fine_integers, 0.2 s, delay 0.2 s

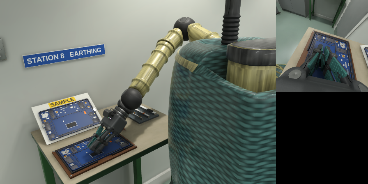R 287 375 842, -24 74 -63, 95 31 0, 7. Camera -479 442 1337, 89 -29 -35, -32 -95 -4
28724,37471,84202,-13693,-18946,-6559,703

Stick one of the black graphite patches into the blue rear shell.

28351,38710,84337,-13715,-18962,-6524,852
